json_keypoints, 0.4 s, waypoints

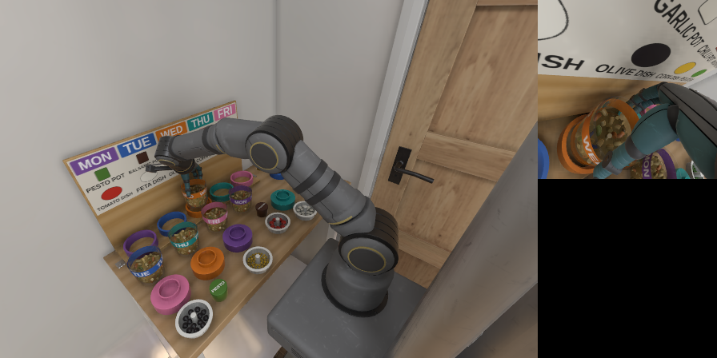R 619 33 1001, 0 0 -100, 57 -82 0, 80, tips 12 -12 103, 18 82 105, 3 81 105. Base. Camera 2 372 1486, 53 -62 -58, -77 -64 -2
{"arm": {"points": [619.4, 33.1, 1121.2, 590.4, 74.1, 1001.3, 648.1, -8.1, 1001.2], "thumb": [11.7, -11.6, 102.8], "index": [17.6, 81.6, 104.9], "middle": [3.0, 81.2, 105.3]}, "base": [0.0, 0.0, 0.000]}

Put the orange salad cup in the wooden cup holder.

{"arm": {"points": [618.7, 30.4, 1104.9, 594.1, 65.0, 984.9, 642.9, -4.4, 984.9], "thumb": [11.7, 6.9, 107.0], "index": [17.0, 68.9, 106.1], "middle": [3.3, 74.5, 105.1]}, "base": [-0.1, -0.1, 0.000]}
